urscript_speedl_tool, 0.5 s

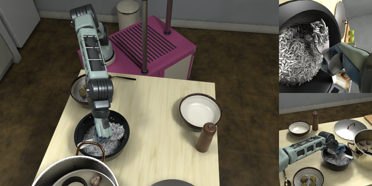R -182 850 423, -54 81 -24, 65 21 -73, 0, tips 14 33 90, 17 41 91, 6 37 56, -9 35 50, -18 34 45. Camera 913, -2 79 61, 100 2 0

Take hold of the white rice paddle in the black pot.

speedl(in_tool([-0.004, -0.015, -0.001, 0.48, -0.34, -0.27]), a=5)
rq_move(255)
set_thumb([-0.001, -0.009, 0.004])
set_index([-0.001, 0.008, 0.005])
set_middle([0.000, 0.000, -0.001])
set_ring([0.000, 0.002, -0.003])
set_little([0.000, 0.001, -0.002])
